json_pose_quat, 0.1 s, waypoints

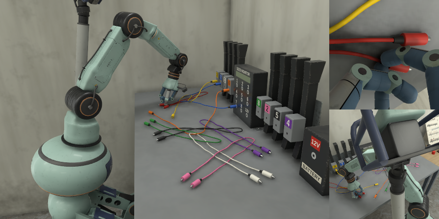R 331 253 3, -33 -8 -94, -91 -23 34, 14, tips 0 28 103, 8 0 134, -8 1 134. Base. Camera 197 -1059 447, 9 94 -33, 99 -12 -6
{"arm": {"position": [0.331, 0.253, 0.003], "rotation": [0.136, 0.776, -0.606, -0.106], "gripper": 0.014, "thumb": [0.000, 0.028, 0.103], "index": [0.008, 0.000, 0.134], "middle": [-0.008, 0.001, 0.134]}, "base": [0.000, 0.000, 0.000]}

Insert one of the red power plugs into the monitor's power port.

{"arm": {"rotation": [0.136, 0.775, -0.608, -0.106], "gripper": 0.015, "thumb": [0.000, 0.029, 0.103], "index": [-0.009, -0.004, 0.123], "middle": [0.008, -0.004, 0.124]}}
